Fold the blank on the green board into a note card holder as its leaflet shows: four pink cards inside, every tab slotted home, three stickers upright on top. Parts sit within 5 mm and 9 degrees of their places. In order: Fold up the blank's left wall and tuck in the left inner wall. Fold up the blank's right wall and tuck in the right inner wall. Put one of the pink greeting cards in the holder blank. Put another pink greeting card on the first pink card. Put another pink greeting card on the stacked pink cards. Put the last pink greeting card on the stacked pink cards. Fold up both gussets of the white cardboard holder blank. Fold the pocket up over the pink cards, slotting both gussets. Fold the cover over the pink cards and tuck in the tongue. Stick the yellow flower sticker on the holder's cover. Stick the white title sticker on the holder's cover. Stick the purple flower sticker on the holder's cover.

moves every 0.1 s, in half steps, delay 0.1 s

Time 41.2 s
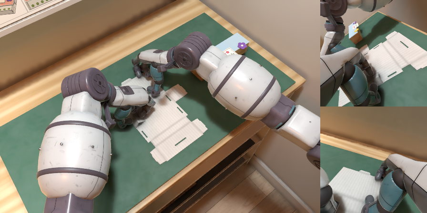C558 R484691397470594482441497581034t530518633i525589635m509554593e607660318 L480690361496600497421494439011t524464633i526420634m509446591e462637239

L488506492496500505500m500500496
L489508495495500507500
L493508497m500499497
hold
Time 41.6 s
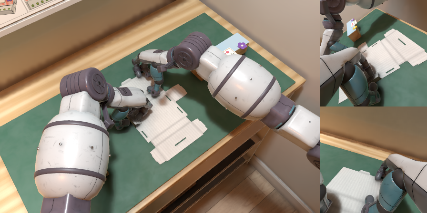C558 R484691397470594482441497581034t530518633i525589635m509554593e607660318 L477691359492599494421490440009t524463632i526421634m509446587e460636238

hold
hold
hold
Ri499502502
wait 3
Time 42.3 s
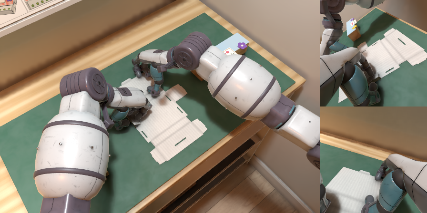C558 R484691397470594482441496581034t530517633i525589635m509554593e607660318 L477691359492599494421490440010t524463632i526421634m509445585e460636238

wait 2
L496508500502500496500
L491508496503500493500t500498500i500502501m500500499
L489508495m500500498
L489508495m500500498
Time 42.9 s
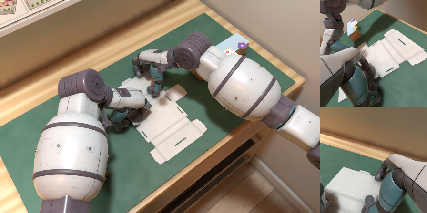C558 R484691397470594482441496581034t530517633i525589635m509554593e607660318 L477691358494600495421492439009t524463632i526421634m509445585e460636237

L491506496t500498499i500502500m500500498
Rt498497500 L491506496
Ri499503501 L493506497t500498500
Lt500498500i500502500m500500499
